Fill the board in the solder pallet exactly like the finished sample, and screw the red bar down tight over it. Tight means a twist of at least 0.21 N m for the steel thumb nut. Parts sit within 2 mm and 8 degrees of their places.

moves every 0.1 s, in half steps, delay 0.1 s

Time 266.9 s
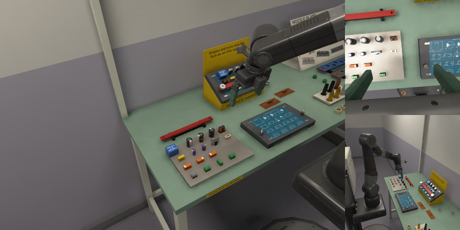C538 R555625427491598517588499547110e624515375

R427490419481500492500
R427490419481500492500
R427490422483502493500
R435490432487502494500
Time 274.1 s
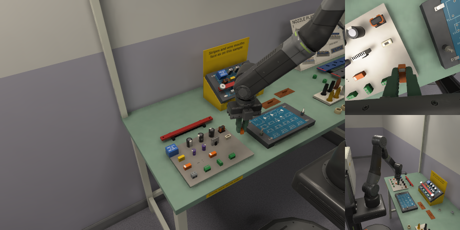C538 R558658423500600500598500520012e596523388

R584500543500426500500
R583500542501426498500
R583500542501424498500
R584502540501424498500
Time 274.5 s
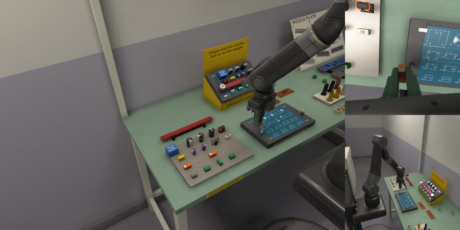C538 R576658432500600499573501569012e604521392

R584502543503426499500
R584504543503426499500
R583506542501424498500
R583508542501424498500
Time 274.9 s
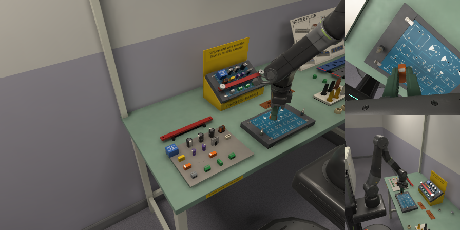C538 R594658441499600500525501597012e611520397

R583512542501426498500
R584518543501430498500
R582526543501438498500
R562540533501460498500
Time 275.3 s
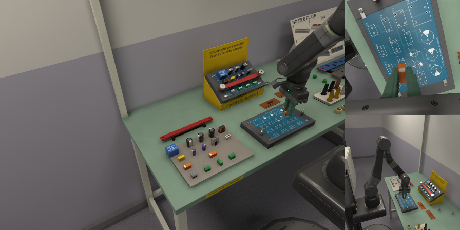C538 R612661449500600499471500596012e616521405

R540546520501480498500
R516530508
R503510502
hold
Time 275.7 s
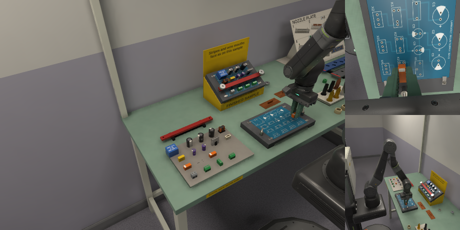C538 R622669454500600500453501588012e617526417

R501500498
R501500498
R501502498
R501506496
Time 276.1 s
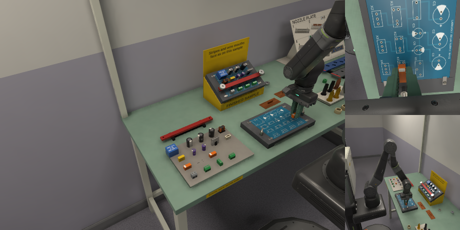C538 R622669454501600500453500588012e617526417

R501508496
R499508497
hold
hold
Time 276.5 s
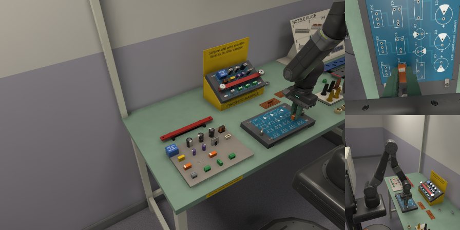C538 R622671454501600500453500588012e617527418

hold
hold
hold
R498500499
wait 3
R501504498
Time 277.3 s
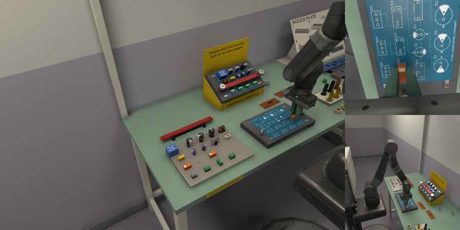C538 R621671454501600500453500588012e616527419

R501506498500500500510
R501504498500500500505
hold
hold
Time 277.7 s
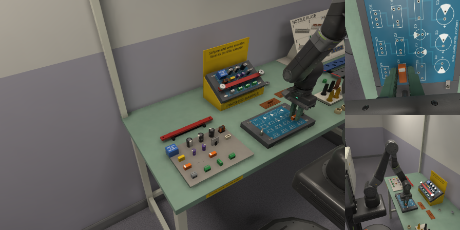C538 R621672454501600500453501588022e616527420

hold
hold
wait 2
R500480500
R495462497
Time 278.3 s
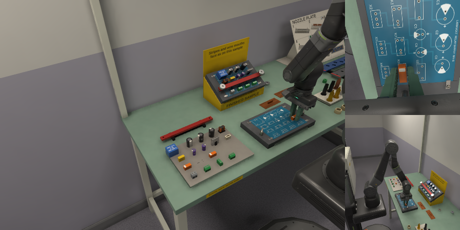C538 R622672454501600500453501588017e616527420

R471454483502506501500
R441460470500516500526
R419470459500530500500
R409482455499542502500
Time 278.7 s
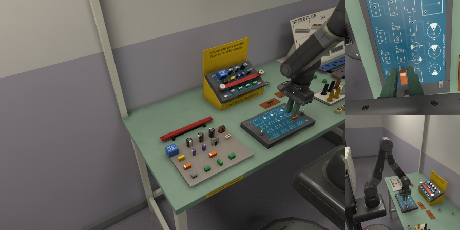C538 R613663450501600500461500592017e616523409

R406490450499548502500
R406494450499550502500
R404496452499552502500
R404498452499552502500
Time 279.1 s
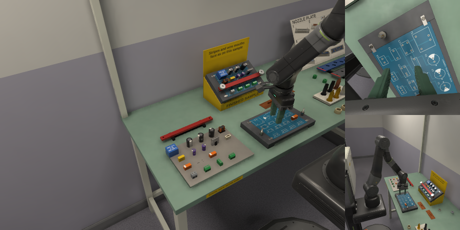C538 R592661440500600500495500600043e609521399

R403498451499550502500
R403500451499550502500
R404500452499552502500
R404502452499552502500
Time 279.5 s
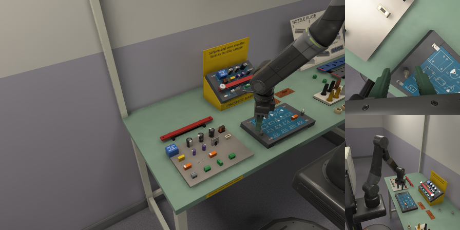C538 R571660430500600500532499595043e601522393

R404504452499550502500
R404506452499550502500
R403508454499552502500
R406510453499550502500
